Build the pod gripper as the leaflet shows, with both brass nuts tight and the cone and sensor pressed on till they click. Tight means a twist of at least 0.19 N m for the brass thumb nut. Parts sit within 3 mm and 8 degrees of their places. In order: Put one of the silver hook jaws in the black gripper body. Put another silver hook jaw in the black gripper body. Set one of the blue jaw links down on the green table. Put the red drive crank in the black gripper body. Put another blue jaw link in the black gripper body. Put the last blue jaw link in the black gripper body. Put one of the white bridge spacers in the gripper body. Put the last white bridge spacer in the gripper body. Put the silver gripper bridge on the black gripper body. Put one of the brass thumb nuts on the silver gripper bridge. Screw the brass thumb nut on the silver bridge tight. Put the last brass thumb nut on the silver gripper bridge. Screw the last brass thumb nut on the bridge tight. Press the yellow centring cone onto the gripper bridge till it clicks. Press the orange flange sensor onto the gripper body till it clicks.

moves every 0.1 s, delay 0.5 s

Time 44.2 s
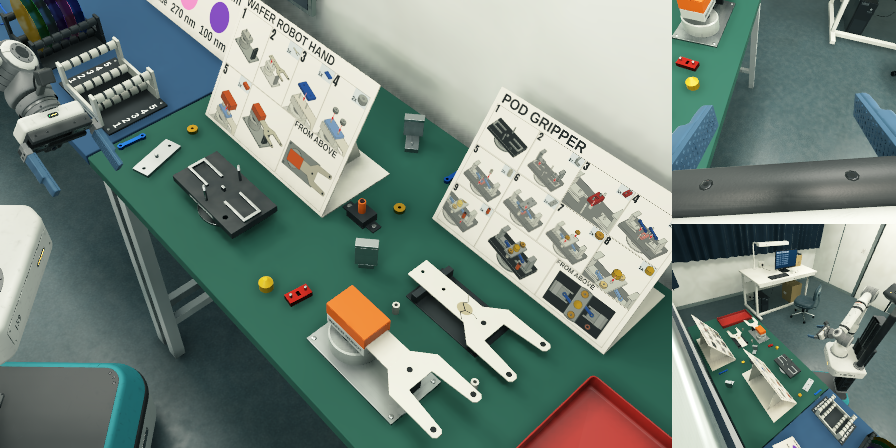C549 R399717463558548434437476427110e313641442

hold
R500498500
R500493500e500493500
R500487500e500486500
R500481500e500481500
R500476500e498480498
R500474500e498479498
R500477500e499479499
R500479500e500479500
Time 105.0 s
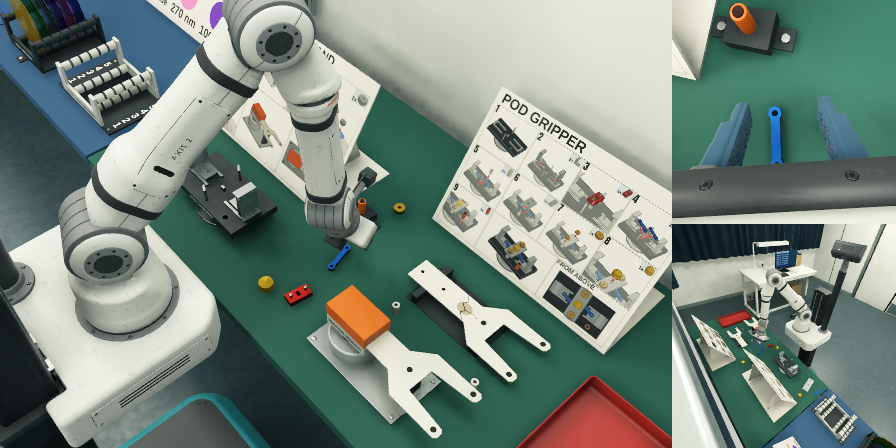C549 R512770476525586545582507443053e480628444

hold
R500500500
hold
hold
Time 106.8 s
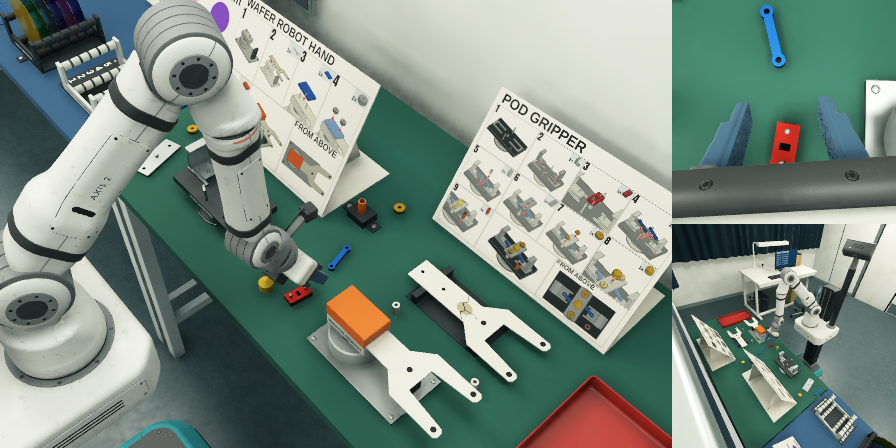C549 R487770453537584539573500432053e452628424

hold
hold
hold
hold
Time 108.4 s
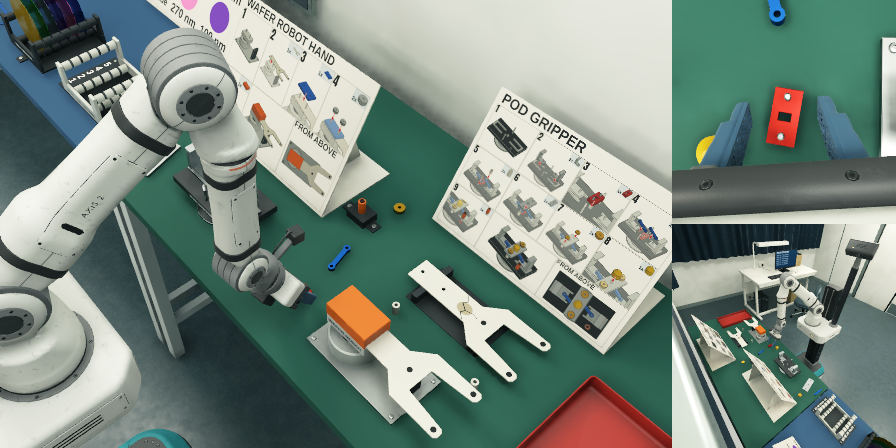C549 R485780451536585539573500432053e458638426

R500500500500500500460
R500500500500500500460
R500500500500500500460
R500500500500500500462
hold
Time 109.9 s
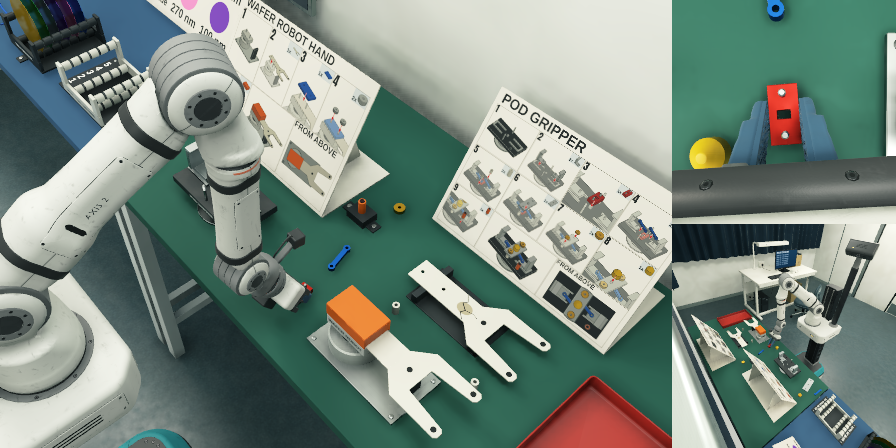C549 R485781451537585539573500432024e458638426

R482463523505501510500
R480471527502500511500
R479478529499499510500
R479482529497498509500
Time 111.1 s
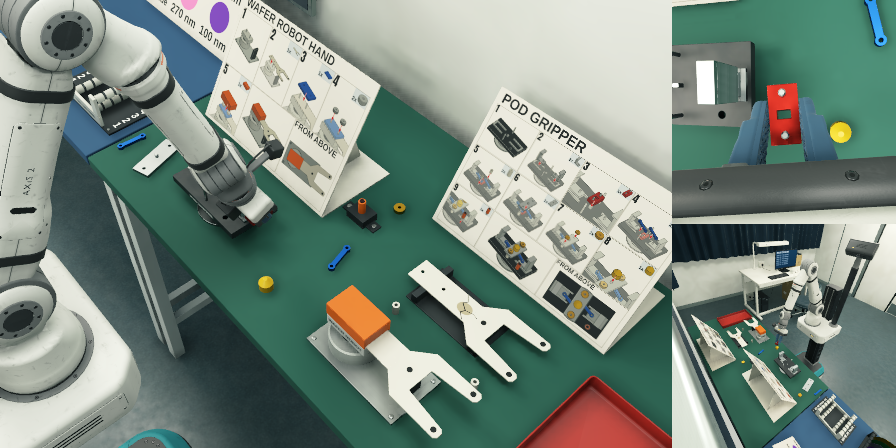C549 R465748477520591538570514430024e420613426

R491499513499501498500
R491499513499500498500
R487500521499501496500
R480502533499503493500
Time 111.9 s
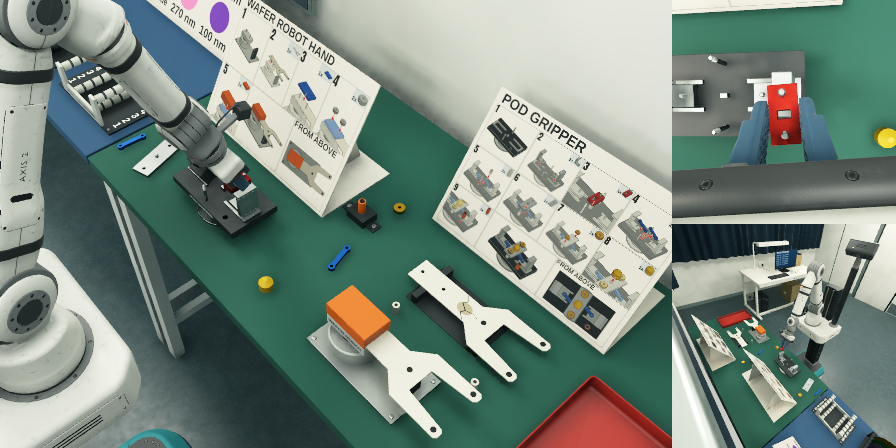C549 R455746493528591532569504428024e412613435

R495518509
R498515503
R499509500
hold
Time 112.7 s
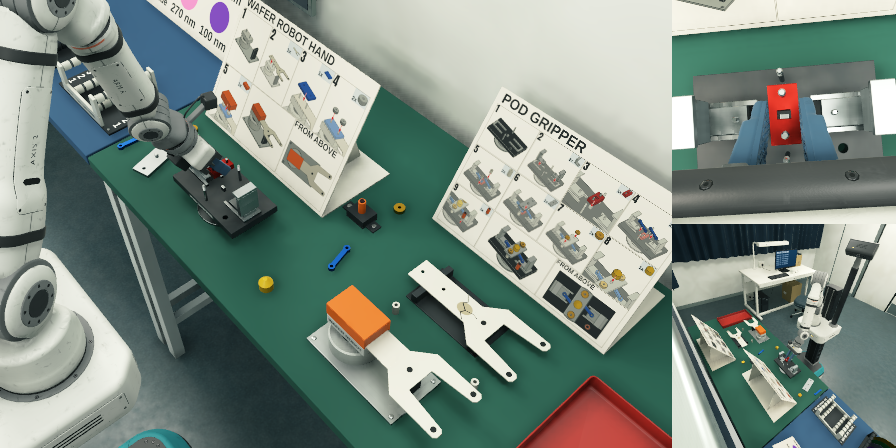C549 R446755510540585535565501424024e408622452

R500512501
R500513501
R500515501
R499515501
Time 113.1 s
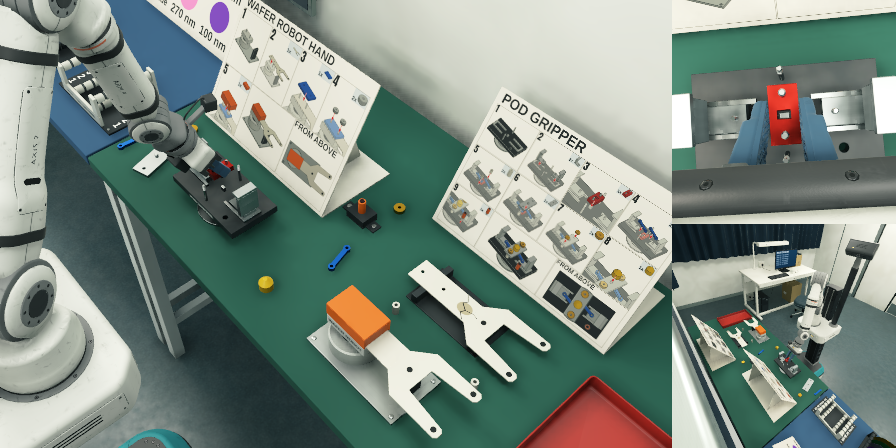C549 R445756509540585535565500424024e408622453

R499512500
R500507499
R500503499
R500501500
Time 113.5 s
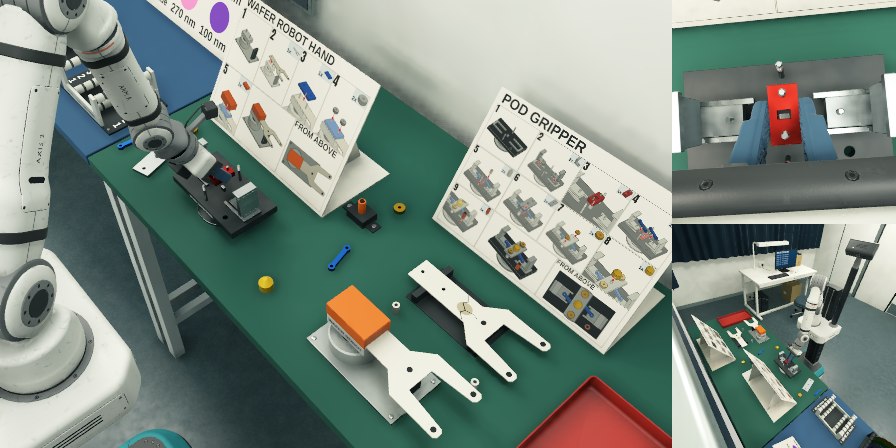C549 R445762510541584535565500424024e409626458

hold
hold
hold
R500501500
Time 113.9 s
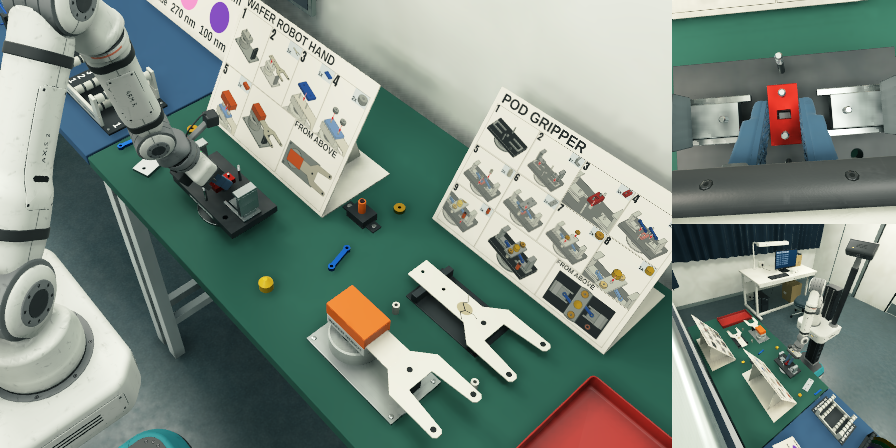C549 R445766510541584535565500424024e410629460

R500502500
R500503500
R500502500
R500502500
hold
R500502500
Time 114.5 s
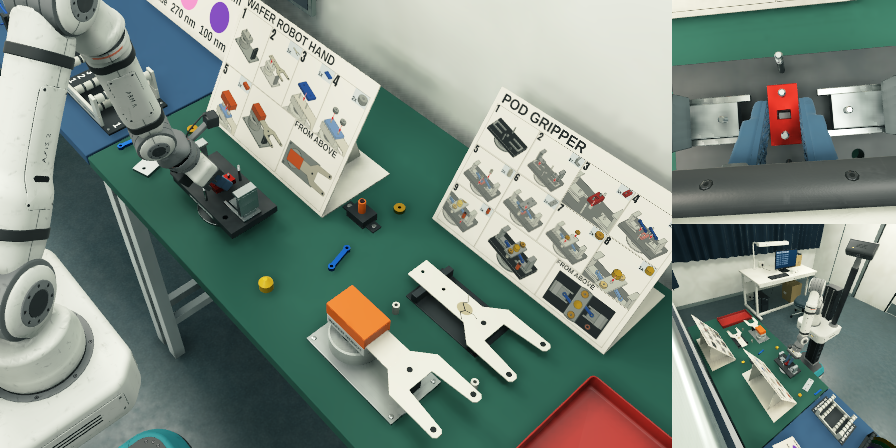C549 R445766510541584535565500424024e410629461

R500502500
R500503500
R500503500
R500504500
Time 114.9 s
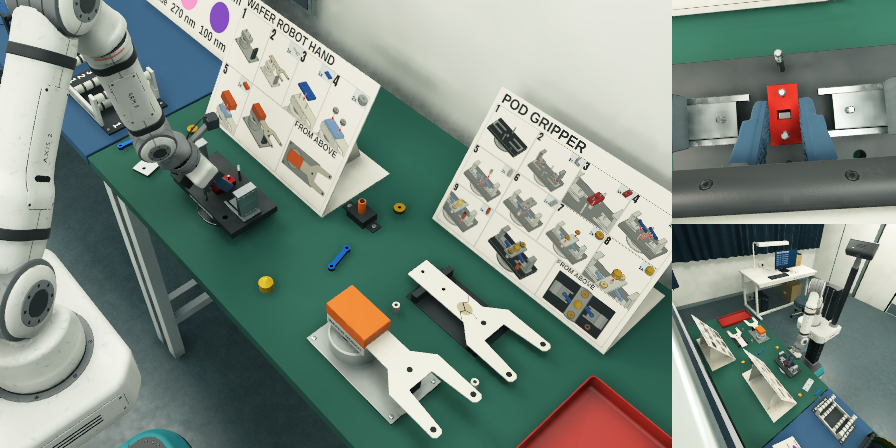C549 R445767510541584535565500424024e411630462

R500504500
R500503500
R500502500
hold
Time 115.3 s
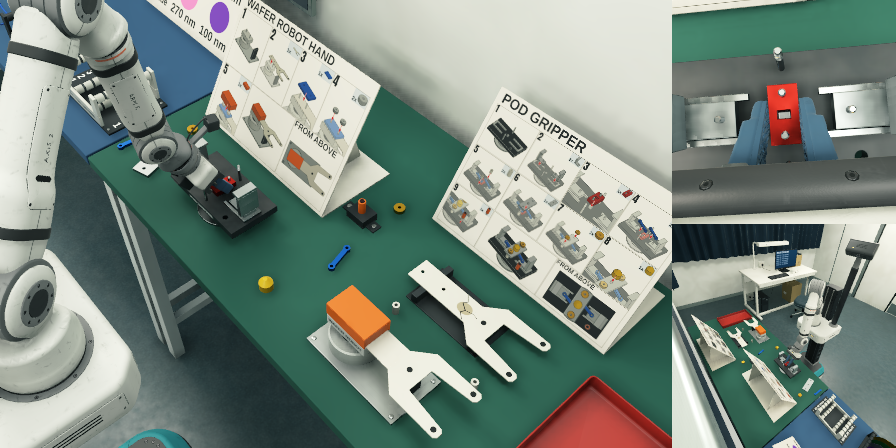C549 R445769510541584535565500424024e411631463

R500502500500500500500
hold
hold
R500500500500500500500
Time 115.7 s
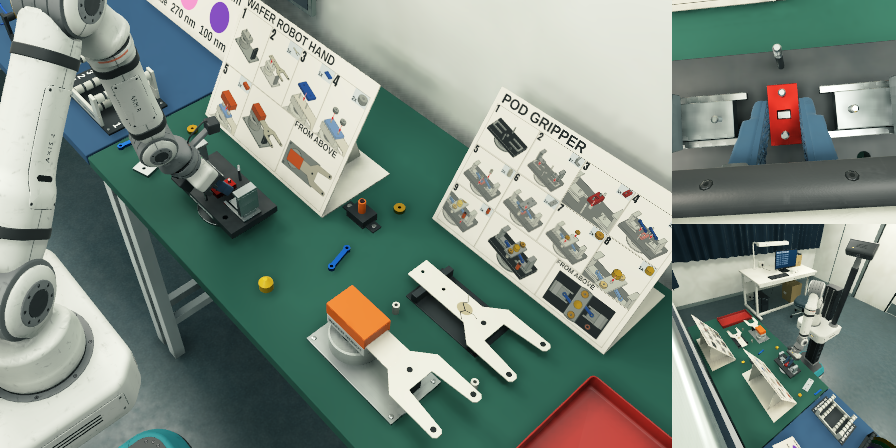C549 R445770510541584535565500424024e411632463

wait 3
R500500500500500500510
R500500500500500500508
hold
hold
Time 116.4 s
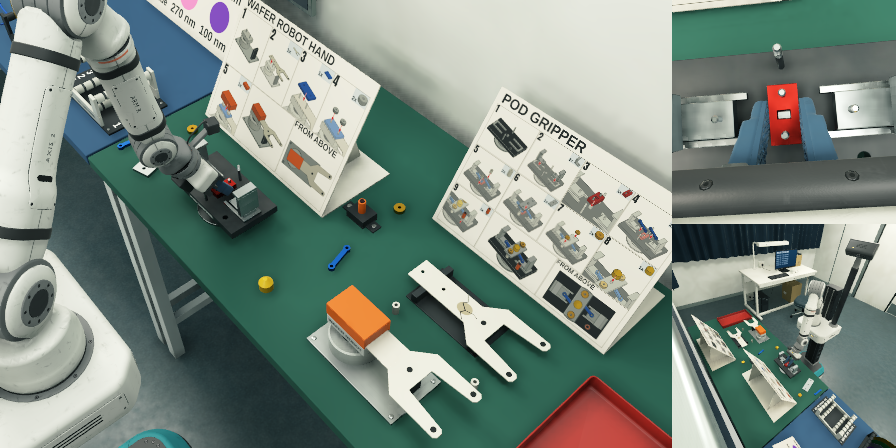C549 R445770510541584536565501424024e411632463

hold
hold
R500492500
R500483500
R500472500
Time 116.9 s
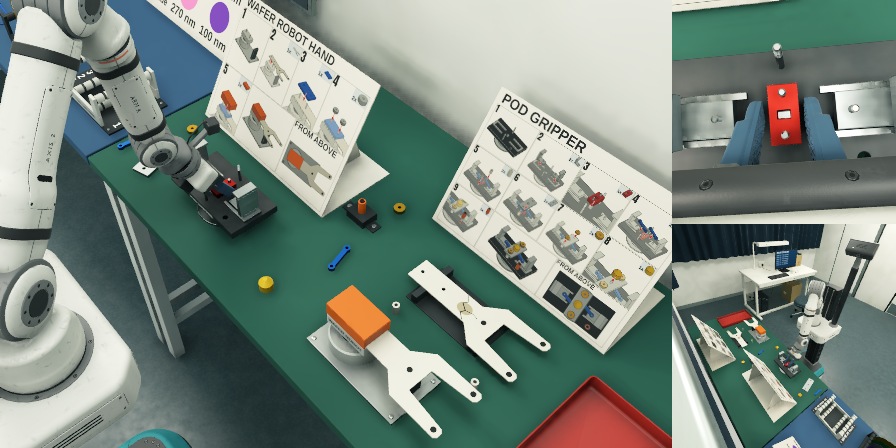C549 R445770510541584536565500424032e411632463

R499465500
R494460504502500499500
R488460510503500498500
R477471519504500497500
R467484527504499497500
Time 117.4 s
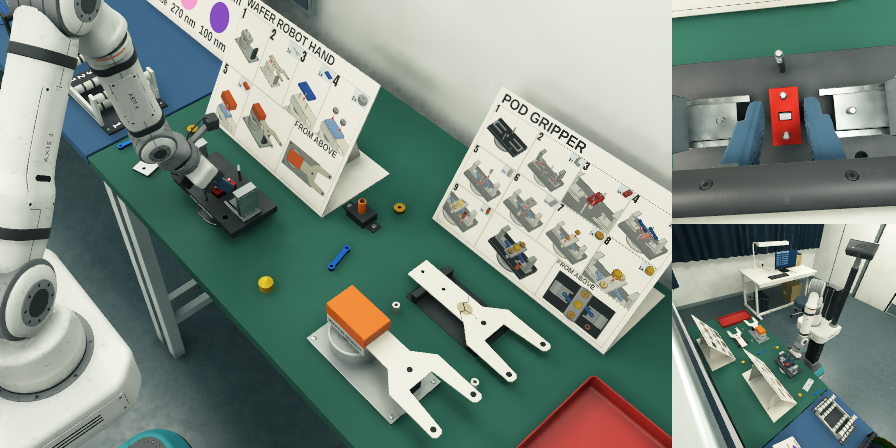C549 R445765510541584536565500424032e410627459

R461493531503499497500
R460497531503499497500
R460500531503499498500
R460503531502499498500
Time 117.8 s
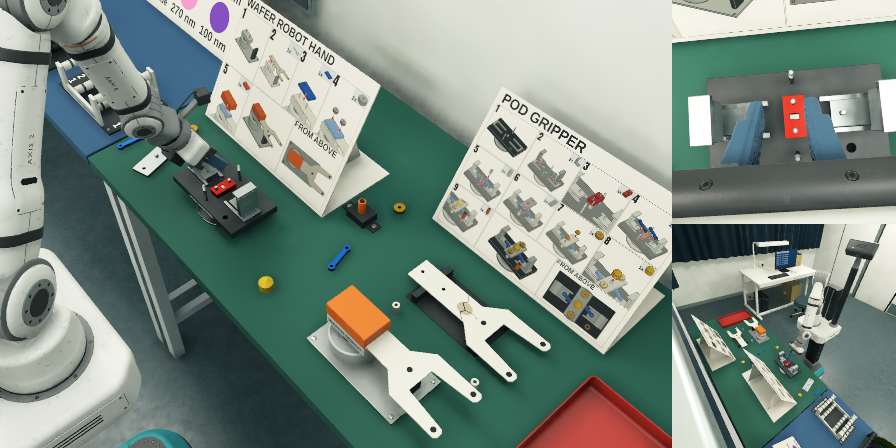C549 R442748513543582538565502424032e402618449

R461506530502500498500
R461508530
R461510530502501499500
R462513529
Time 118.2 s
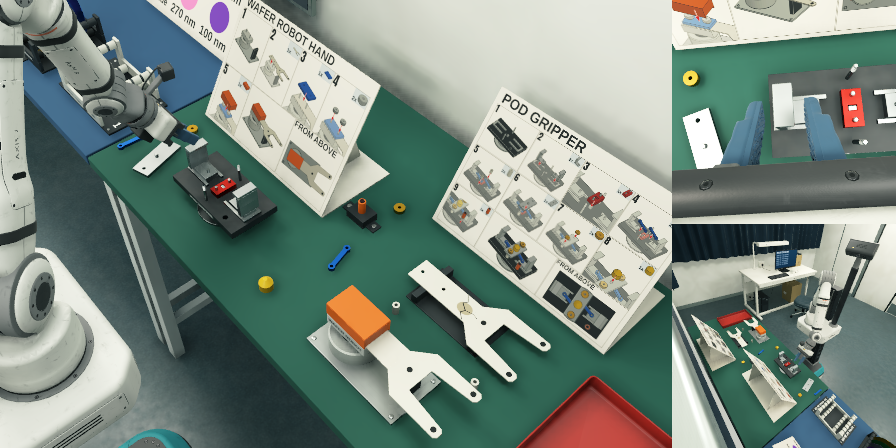C549 R425746526546578543566502425032e392621454

R463518527501502500500
R465522526501502500500
R468529524500502500500
R472533520499503500500
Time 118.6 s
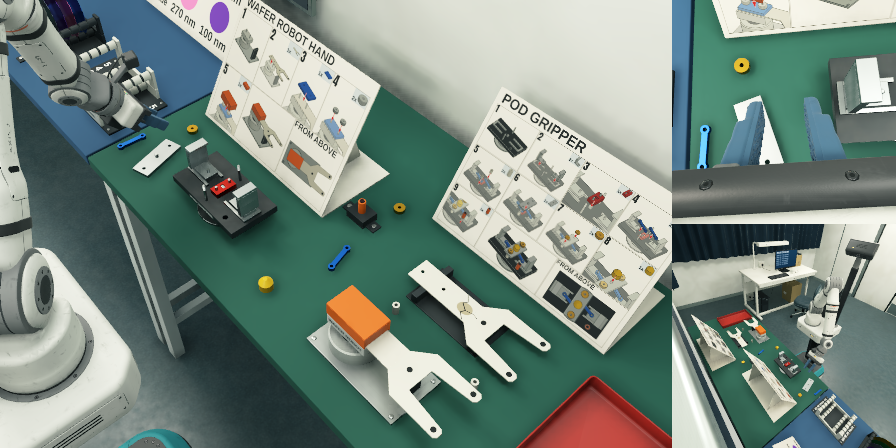C549 R408748539547576544566503425032e382627463

R481533514498503500500
R489529508498501499500
R495522503
R498515500499500500500
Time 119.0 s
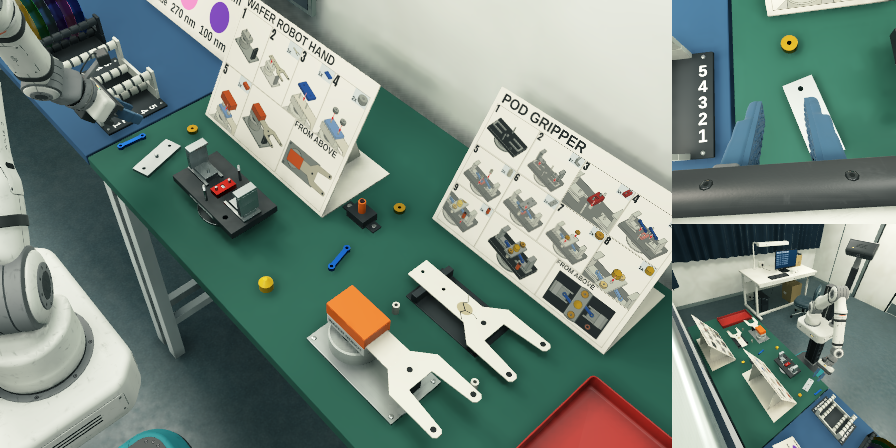C549 R392757551549575544563503423032e372639473

R499508500
R500502500
hold
hold
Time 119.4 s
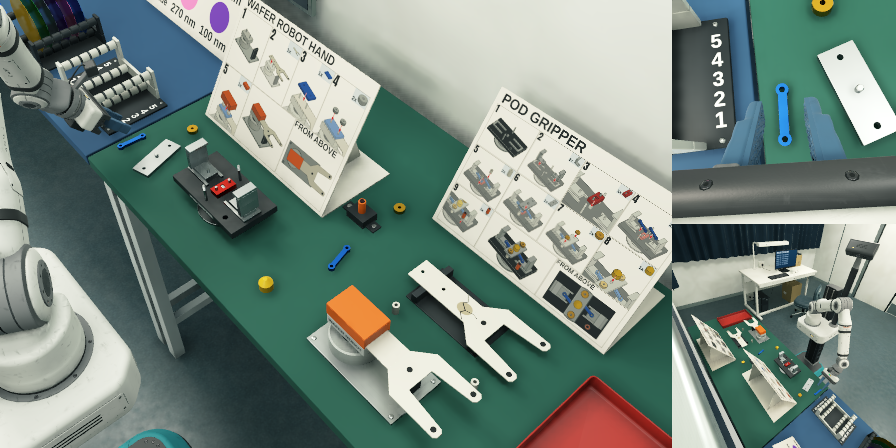C549 R385770556551576540561500421032e367651480

R503504502500501500500
R505508504
R507513505
R507514505
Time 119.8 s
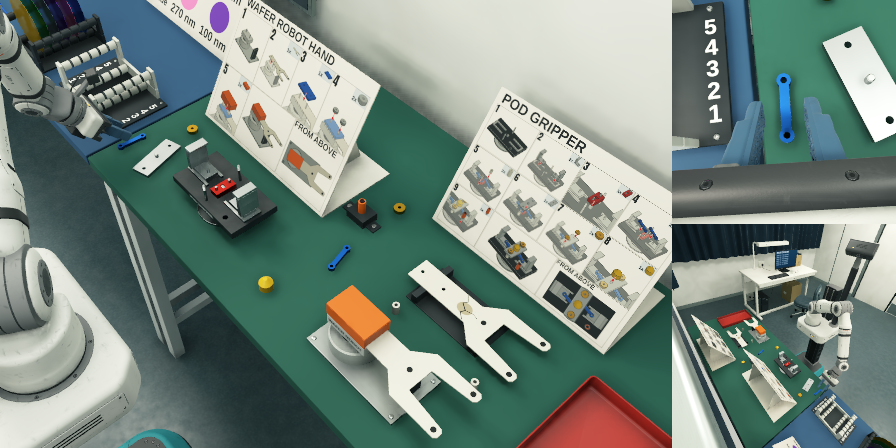C549 R385773556551576539561500421032e367652481

R505512504
R503509502
R501506501
R500504500
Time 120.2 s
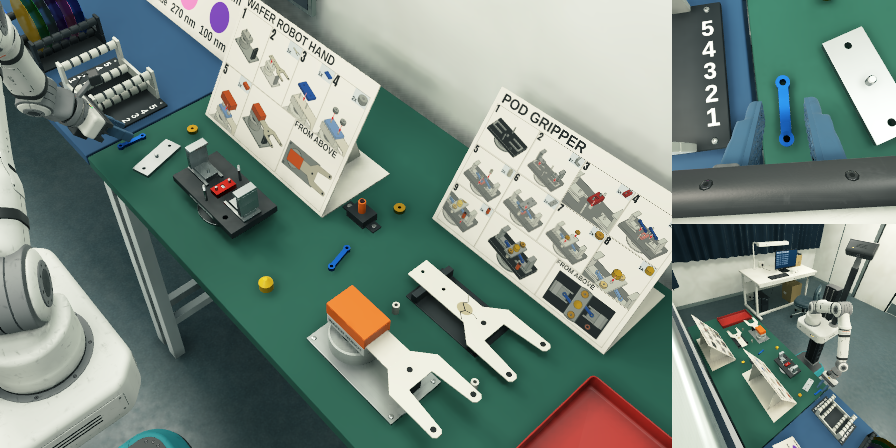C549 R386775557552577539560500420032e367655483

hold
hold
R500500499500500500469
hold
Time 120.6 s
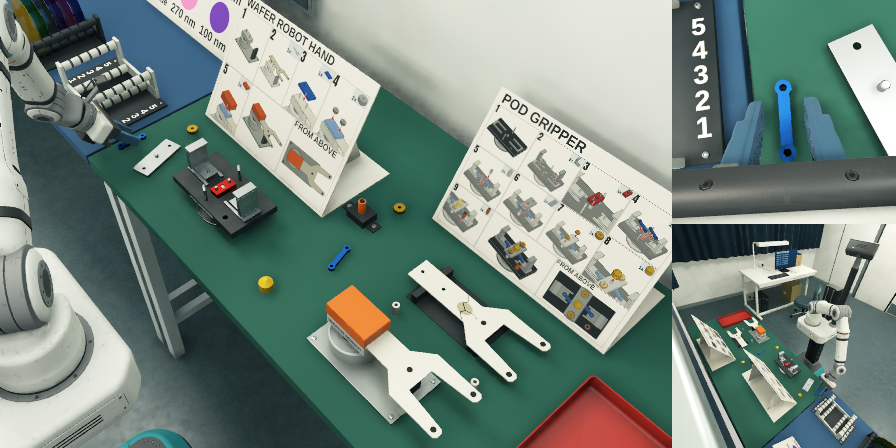C549 R388780558552576539560500420032e368659485

hold
hold
hold
hold
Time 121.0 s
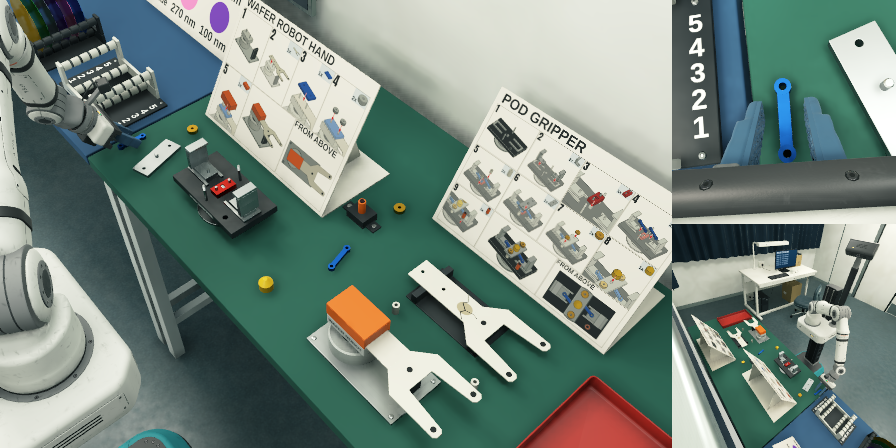C549 R388781558552576539560500420032e368659485

hold
hold
R499495500
R498489499
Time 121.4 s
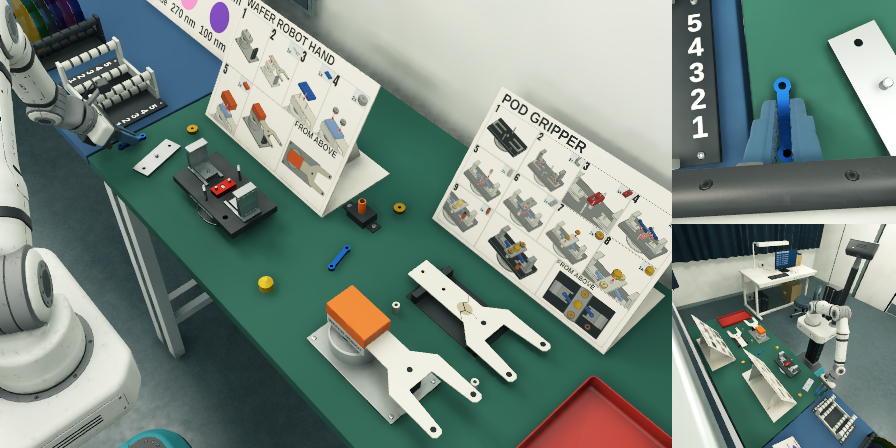C549 R388781558552576539560500420009e368659485

R497482497
R497476496500498501500
R501467494499493502500
R506460490498488502500
R511462487496485503500
R514469485495484503500
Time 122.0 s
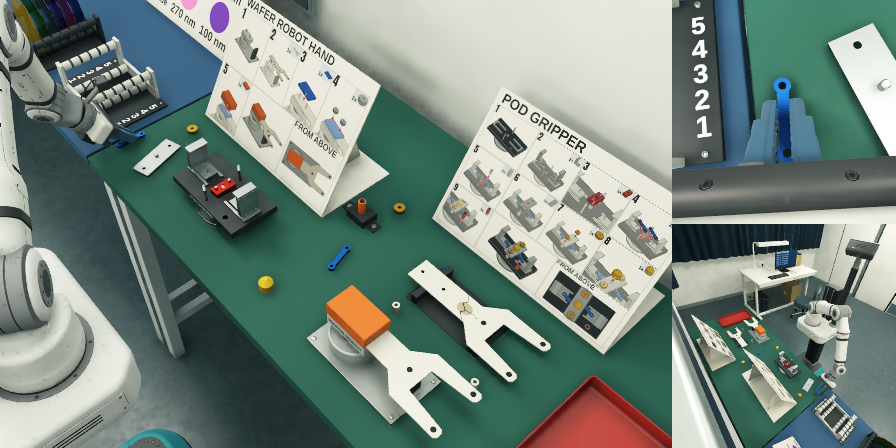C549 R388778558552576539560500420009e368656483

R517476484494483502500
R519480483495483502500
R520483482495483502500
R521485482495483502500
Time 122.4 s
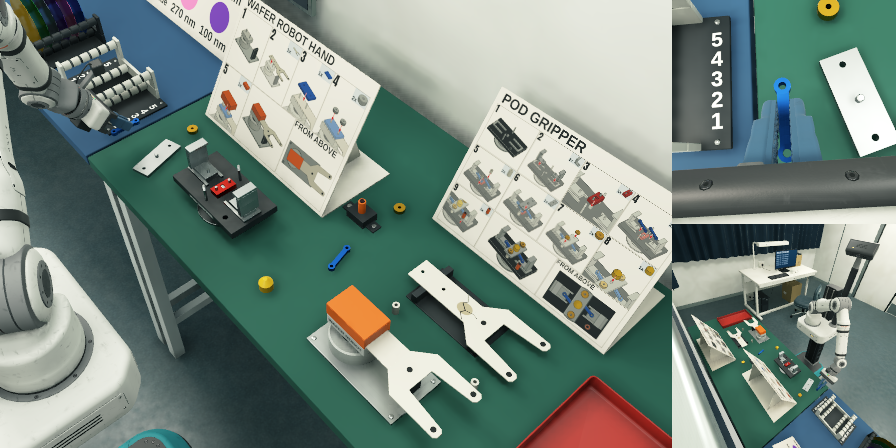C549 R389764555544578543570500428009e373640474

R522488481496483502500
R524490480497482502500
R525491480498482502500
R525493480499483503500
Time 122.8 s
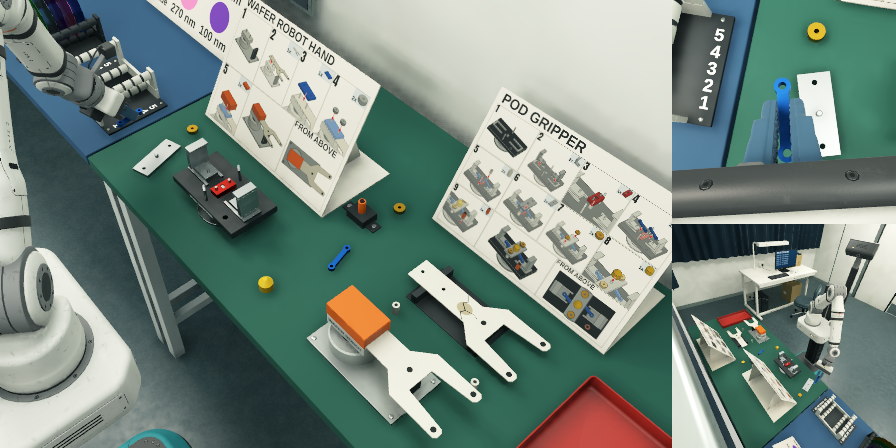C549 R396754548531583547585498448009e383629465

R519496483499487502500
R514497489501491501500
R511499492501493500500
R511499492502494500500
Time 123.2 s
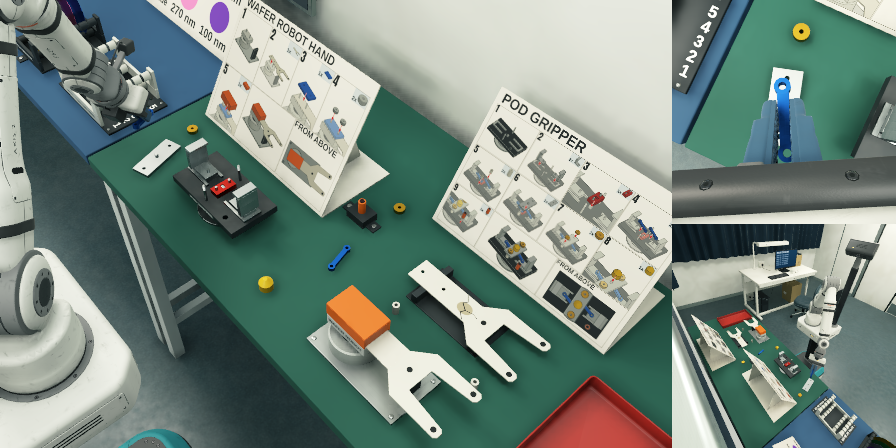C549 R406748540516586548596497473009e393622456

R511499492502494500500
R515498488502491501500
R523498482503486501500
R529499478505484502500
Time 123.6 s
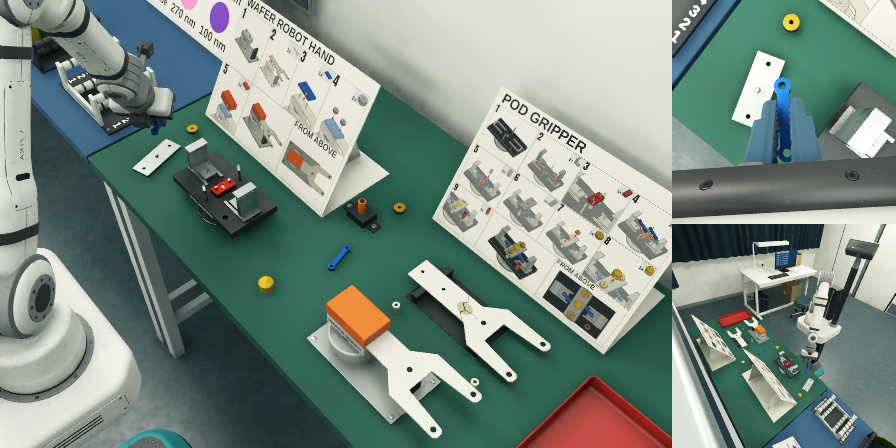C549 R414746533505587549600499490009e399620452

R530501477506483502500
R528504479507483501500
R527507479507484501500
R522514483506487502500
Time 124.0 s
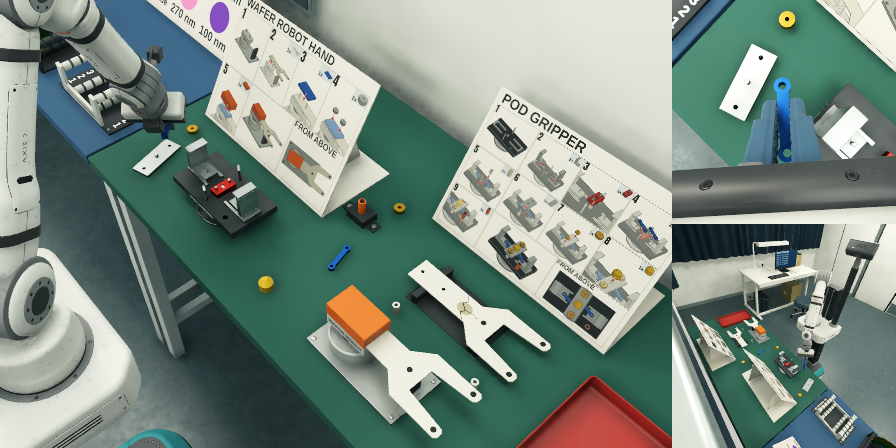C549 R420746529499585552600500503009e406619448

R514524488505490502500
R507529495503494501500
R503527499
R500520499
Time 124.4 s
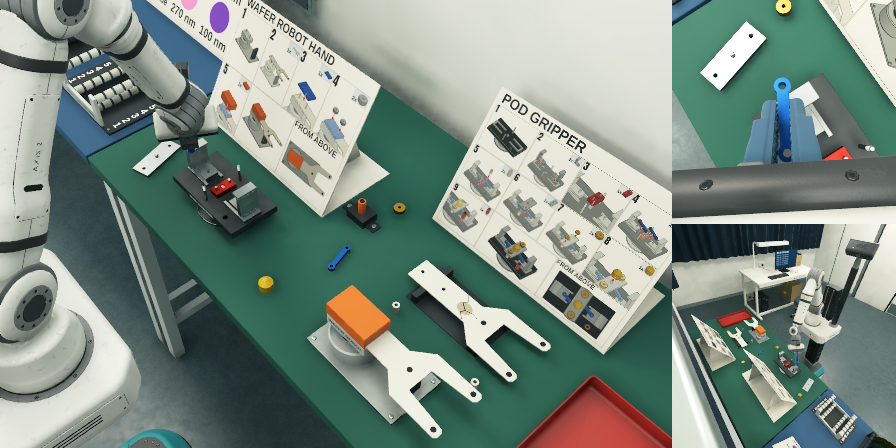C549 R433747519483580557596500528009e419621445

R499514499
R500508500
R500503500
hold
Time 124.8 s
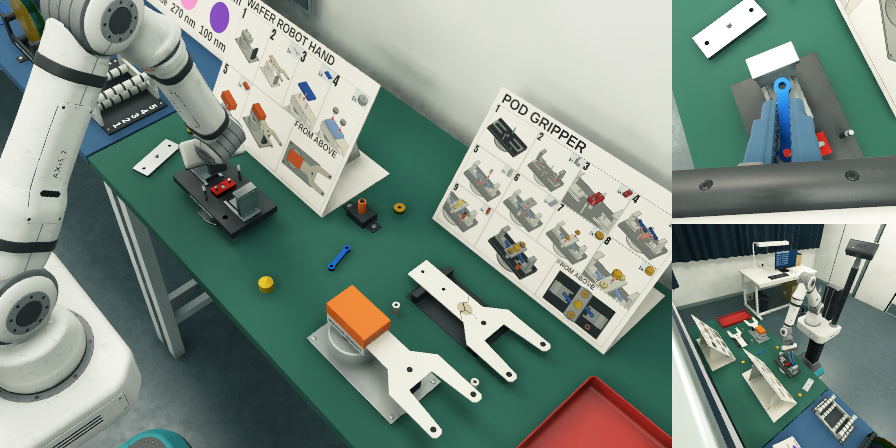C549 R438757515474576559592500540009e429629450

hold
hold
R500501500
R500502499
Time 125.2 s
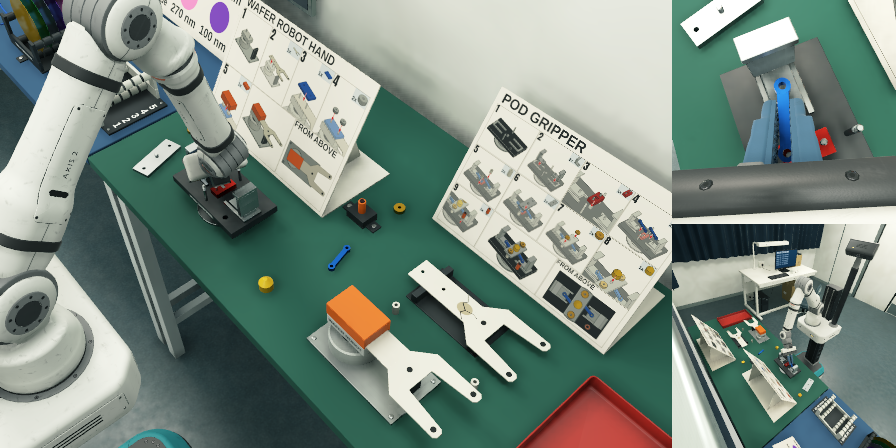C549 R438763515474576559592500540009e431632453

R501504498500499500500
R501504498
R501504499
R500503500
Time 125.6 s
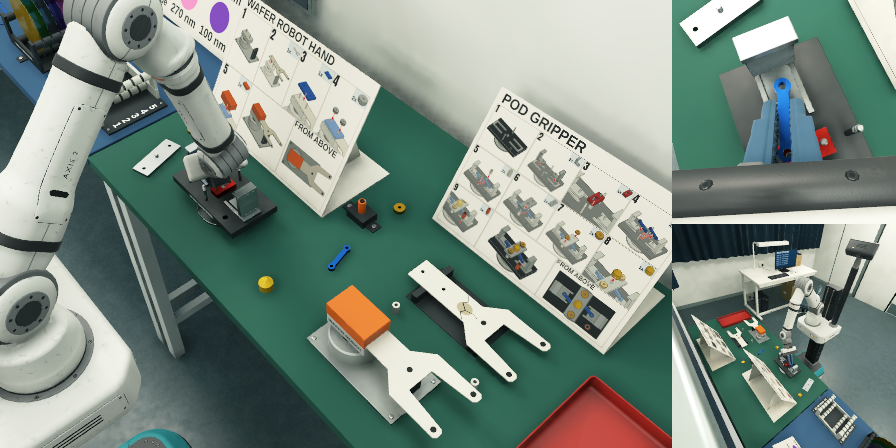C549 R438763515474576559592500540009e431632453

hold
R500501500
R500502500
R500502500
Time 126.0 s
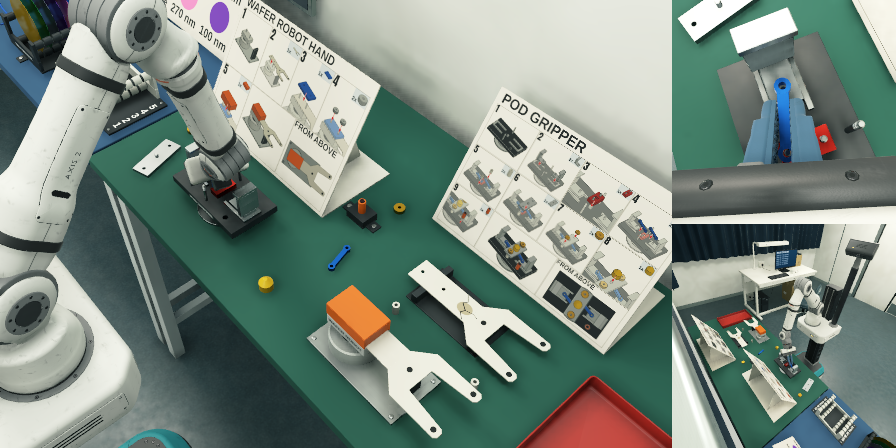C549 R439764514474576559591500540009e432633453

R500502500
R499502500
R499503500
R500504500
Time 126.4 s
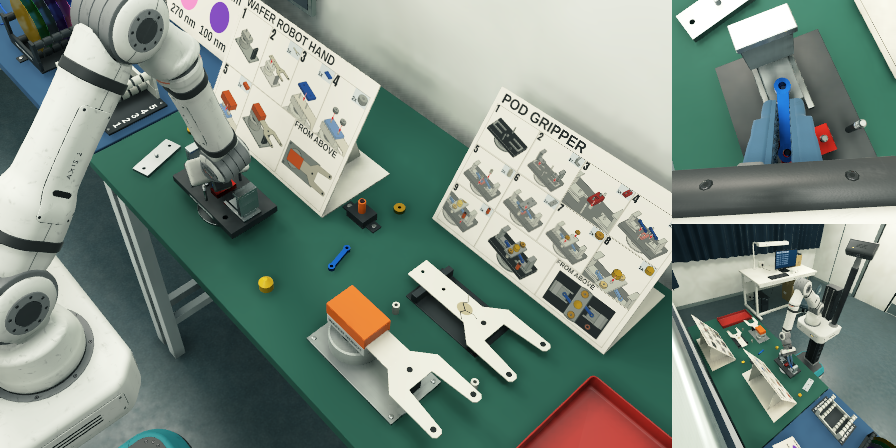C549 R439765514474576559591500540009e433634454

R500503500
R500502500
hold
hold
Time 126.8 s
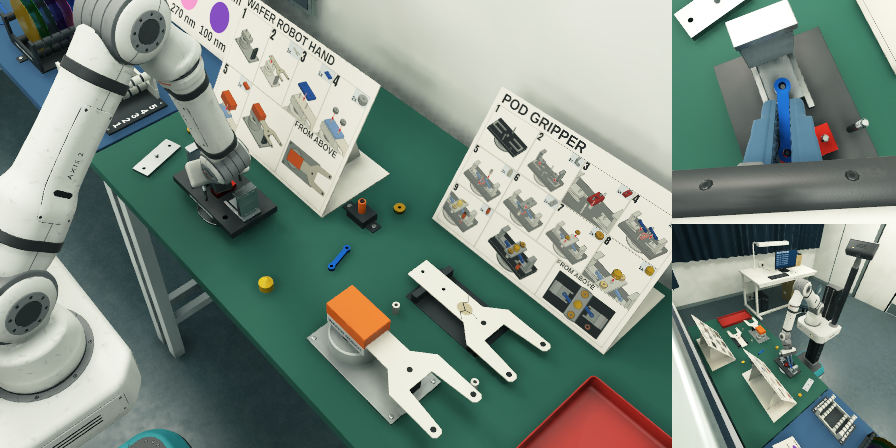C549 R438766514474576559591500540009e433635454

R500500500
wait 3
R500500500500500500510
R500500500500500500508
hold
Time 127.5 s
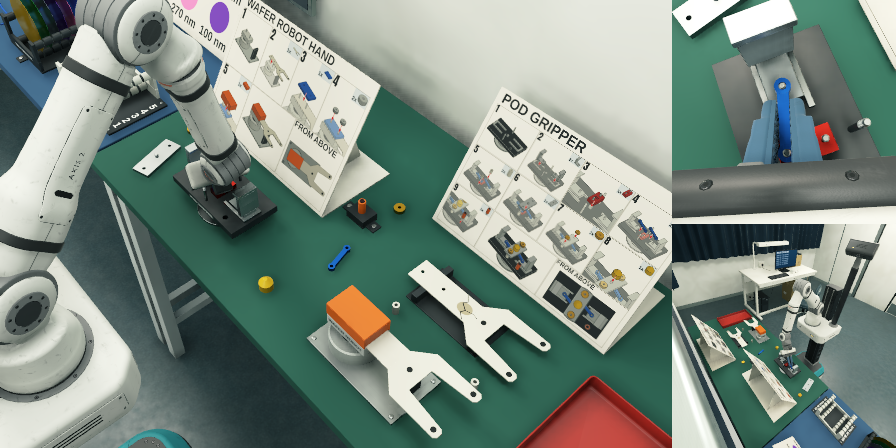C549 R438767514474576559591500540009e433635455

hold
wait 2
R500492500
R500483500
R500472499
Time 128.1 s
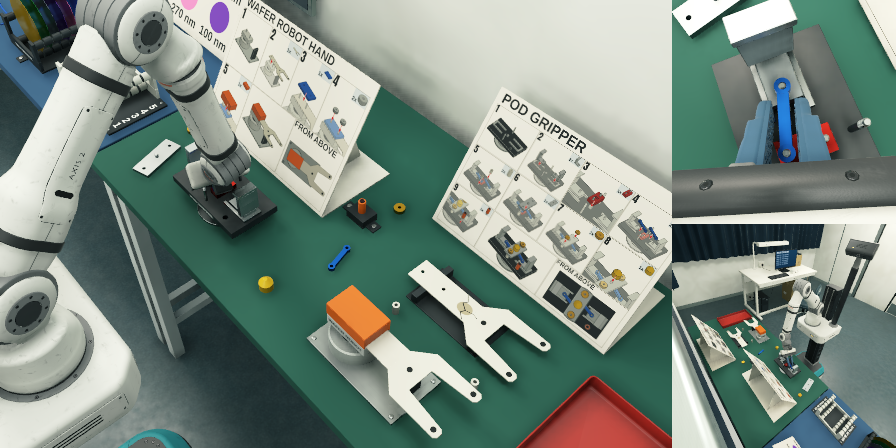C549 R438767514474577559591500540017e433635455

R501466498500501500515
R509464495501505499500
R519468490503510498500
R528478484503514498500
R534488479502517499500
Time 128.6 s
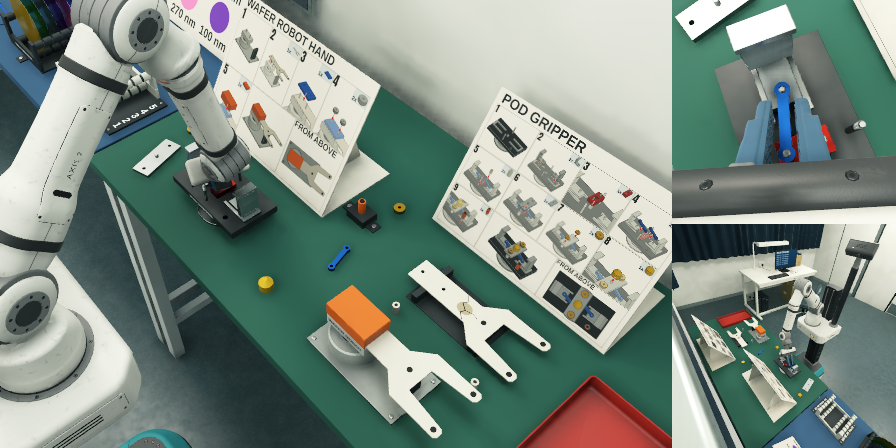C549 R438762514474576559591500540017e430630451

R537495477501518500500
R538499476501518500500
R539501475500518499500
R540503475500518499500
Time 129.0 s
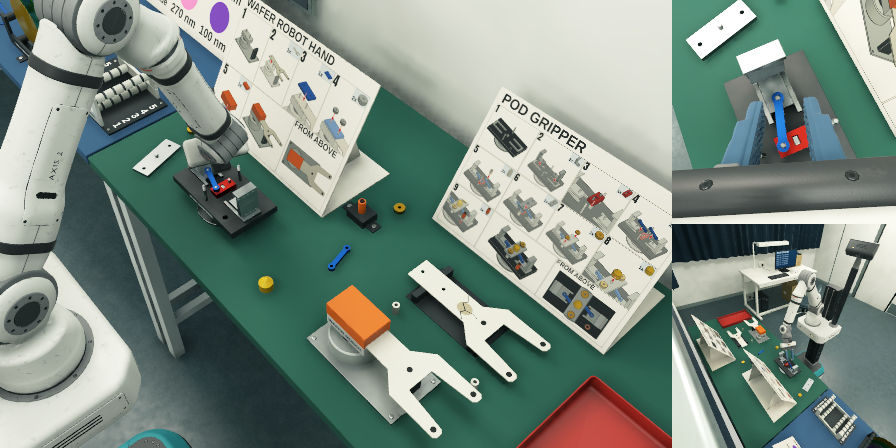C549 R444748511482575563595497531032e426621441

R540505474499518499500
R541507473499518500500
R541510472499518500500
R541514471499518500500
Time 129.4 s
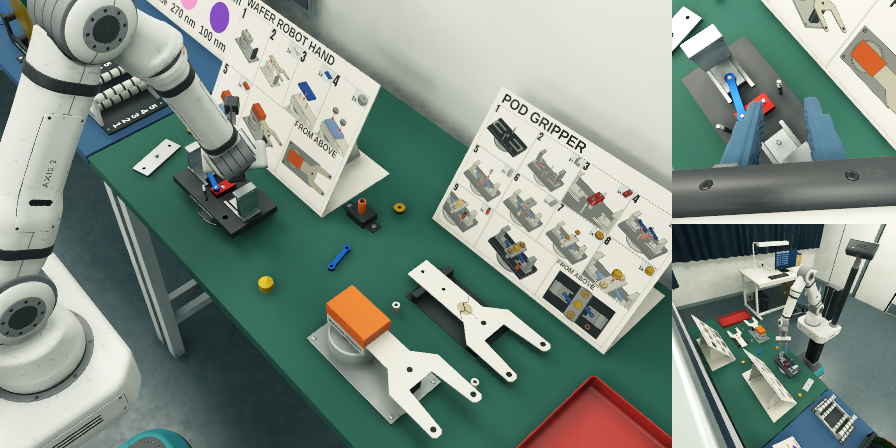C549 R460746501499574567600497505032e430620434

R541518472498518500500
R540522473497517501500
R536528475497515502500
R530533478497513503500
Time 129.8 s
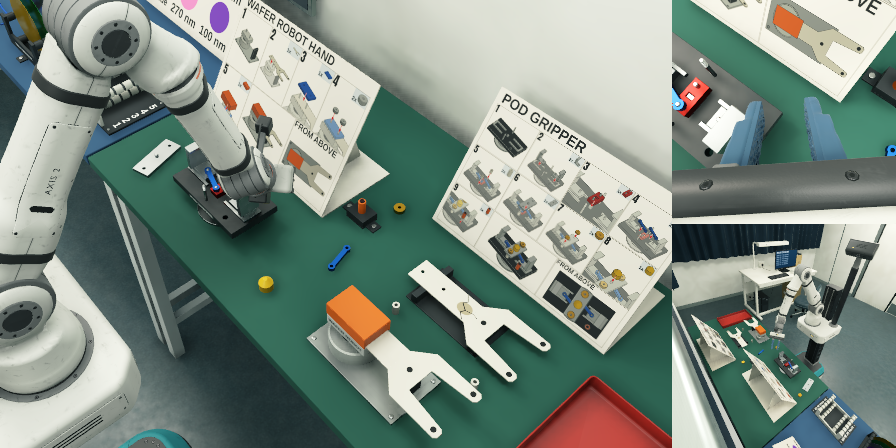C549 R477749490517574565598497479032e436621429

R520534484497510503500
R512530491497506502500
R505523496498503502500
R502515498
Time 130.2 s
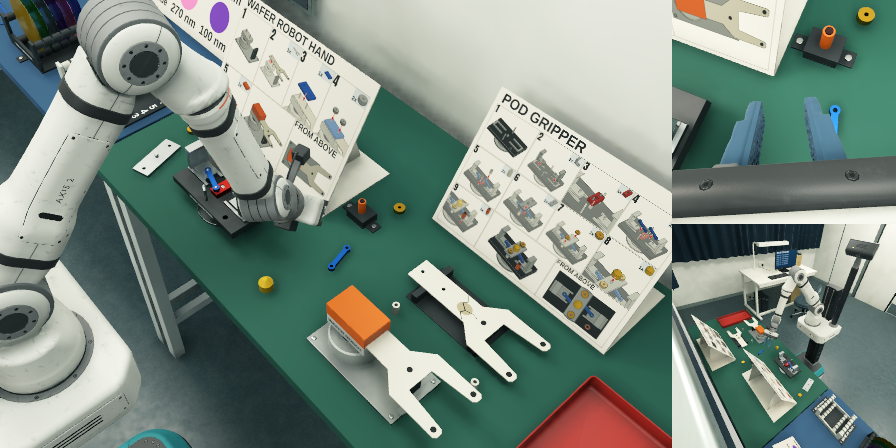C549 R494757478531576557589497455032e446628428

R500507499499500501500
hold
R500500501500500500500
R500500500
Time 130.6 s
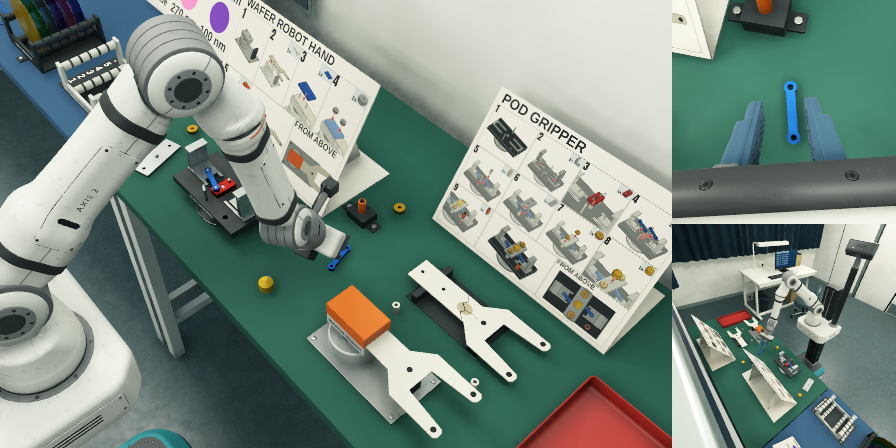C549 R502771472534580550583499444032e455637430

R500501500
R501504502
R503508504
R504512505
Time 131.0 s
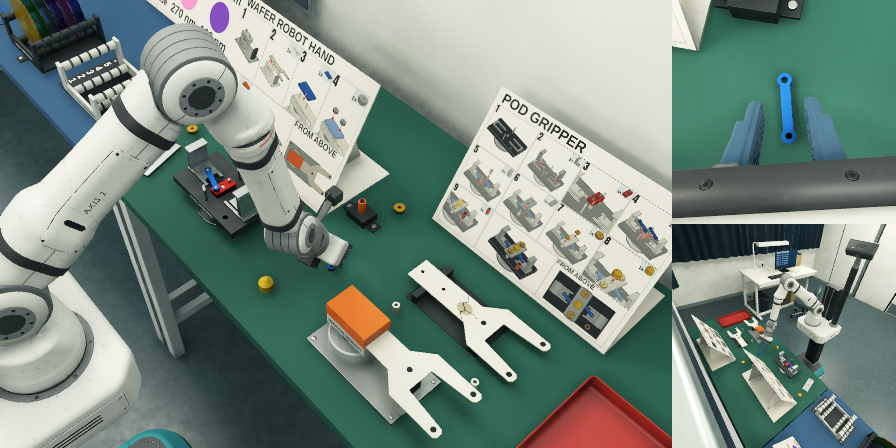C549 R502774471533581549583500444032e456638430

R504514505
R503512504
R502509502
R501506501
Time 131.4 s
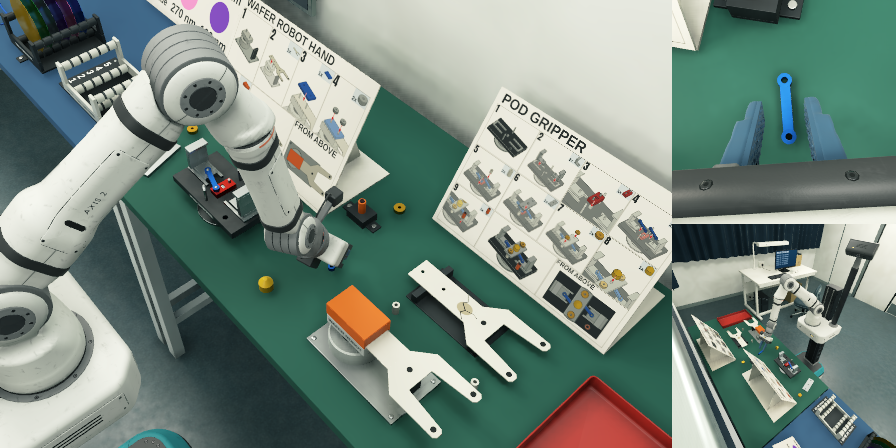C549 R503775472533581549583500444032e457640431

R500503500
hold
hold
R500500500500500500468
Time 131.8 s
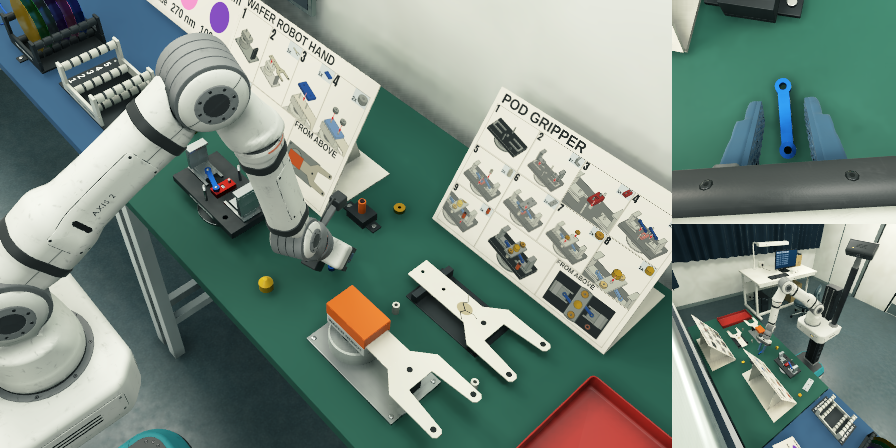C549 R504780474533581549583500444032e460645433

hold
hold
hold
hold
hold
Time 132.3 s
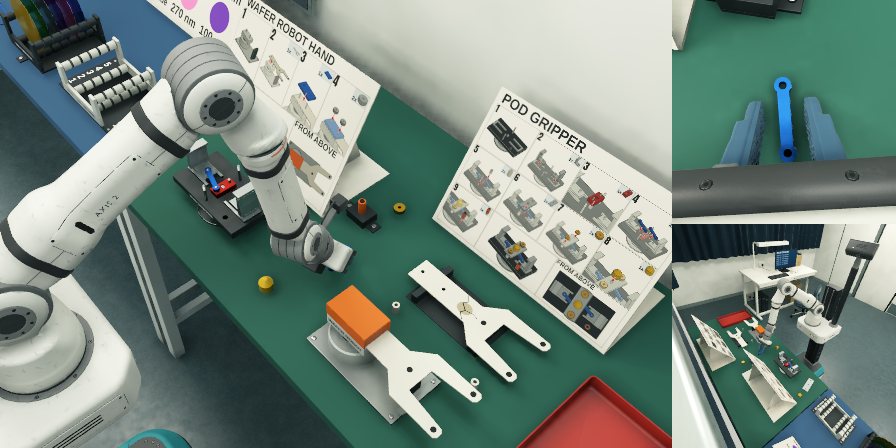C549 R504782474533581549583500444032e461645434

hold
hold
R499493498
R497485497
